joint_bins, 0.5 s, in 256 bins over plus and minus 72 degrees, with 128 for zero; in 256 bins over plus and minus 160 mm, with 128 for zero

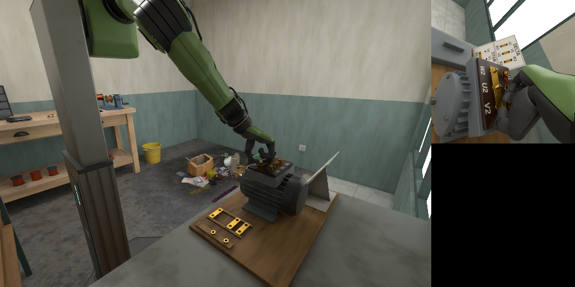R joints -44 62 99 -45 80, 262 -551 189, -12 -22 -97, 81 -59 3, 2, tips 18 34 106, 19 59 108, 6 43 71, -10 40 64. Torso joints 944. Base. Camera -271 -861 469, 68 66 -32, 70 -72 -1

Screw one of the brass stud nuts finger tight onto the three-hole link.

137 119 130 106 151 0 128 130 127 128 126 127 128 128 123 128 128 123 128 128 128 128
